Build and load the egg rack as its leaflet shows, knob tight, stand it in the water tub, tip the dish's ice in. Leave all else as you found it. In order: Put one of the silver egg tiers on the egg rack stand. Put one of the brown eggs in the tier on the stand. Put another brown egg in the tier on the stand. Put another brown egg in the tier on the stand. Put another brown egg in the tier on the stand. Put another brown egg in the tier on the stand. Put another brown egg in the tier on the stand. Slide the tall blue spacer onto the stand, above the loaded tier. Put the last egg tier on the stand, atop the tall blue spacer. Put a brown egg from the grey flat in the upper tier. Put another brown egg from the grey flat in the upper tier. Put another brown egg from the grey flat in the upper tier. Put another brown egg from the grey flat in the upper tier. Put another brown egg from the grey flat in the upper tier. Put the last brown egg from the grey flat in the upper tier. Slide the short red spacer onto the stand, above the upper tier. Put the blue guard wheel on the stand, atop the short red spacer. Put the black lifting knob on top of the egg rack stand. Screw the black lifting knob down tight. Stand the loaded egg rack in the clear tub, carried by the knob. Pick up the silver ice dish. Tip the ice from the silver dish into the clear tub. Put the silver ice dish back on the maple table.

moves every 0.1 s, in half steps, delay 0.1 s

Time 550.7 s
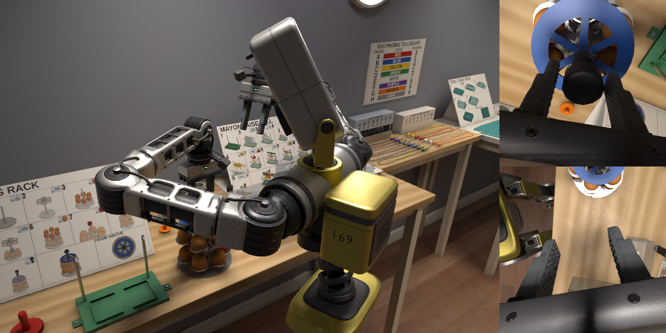C524 R500590507478594474422500563051e556578563 L465636485500600500441500419047e431591422

L500500500500394500500
L500500500502394500500
L500500500502394500500e501482492
L500500500500394500500
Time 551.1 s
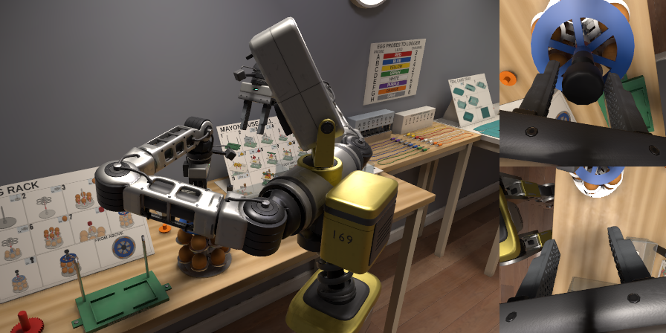C524 R500590507478594474422500563051e556577563 L465636485500600500517500402047e432588422

L500498500500394500500
L500500500500392500500
L500500500500392500500
L500500500500394500500e504480496
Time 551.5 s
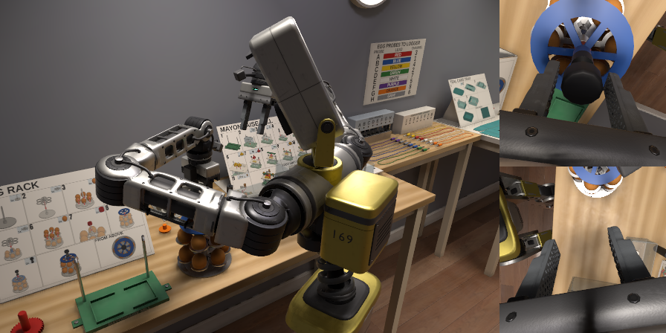C524 R500590507478594474422500563051e556577563 L465636485500600500583500445047e432585421

L500500500500394500500
L500500500500394500500
L500500500502394500500
L498500500500394500500e508476495
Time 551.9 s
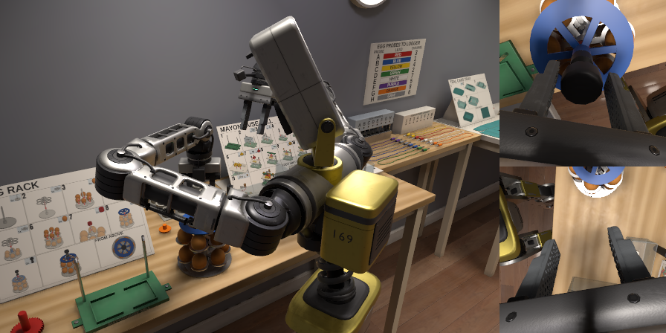C524 R500590507478594474422500563051e556577563 L465636485500600500598500522047e433581420

L500500500500392500500
L500498500500392500500
L500498500500394500500
L500500500500394500500
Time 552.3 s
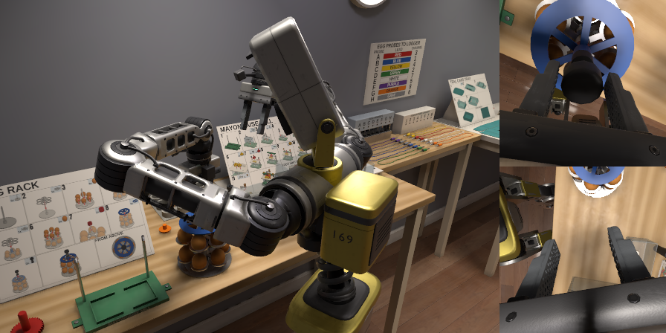C524 R500590507478594474422500563051e556578563 L465636485500600500552500586047e435577420

L500500500500394500500
L500500500500394500500
L500500500500394500500
L500500500500394500500e514472503
